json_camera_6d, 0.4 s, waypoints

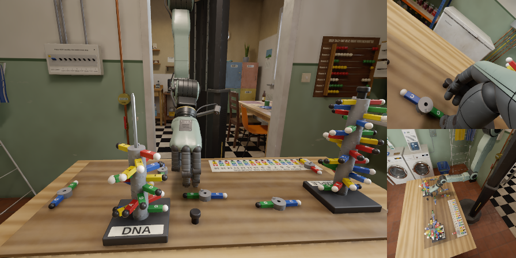R -7 132 537, -1 98 22, -2 22 -98, 30, tips 19 31 149, 31 80 150, 8 81 150, -13 48 79. Base. Camera 342, 1 -96 -26
{"arm": {"position": [-0.007, 0.132, 0.537], "rotation": [1.000, 0.017, -0.012, -0.016, 0.218, -0.976], "gripper": 0.030, "thumb": [0.019, 0.031, 0.149], "index": [0.031, 0.080, 0.150], "middle": [0.008, 0.081, 0.150], "ring": [-0.013, 0.048, 0.079]}, "base": [0.000, 0.000, 0.000]}

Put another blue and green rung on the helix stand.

{"arm": {"position": [-0.005, 0.154, 0.539], "rotation": [1.000, 0.010, -0.009, -0.011, 0.211, -0.977], "gripper": 0.031, "thumb": [0.019, 0.032, 0.149], "index": [0.031, 0.080, 0.150], "middle": [0.008, 0.081, 0.150], "ring": [-0.013, 0.048, 0.079]}, "base": [0.000, 0.000, 0.000]}
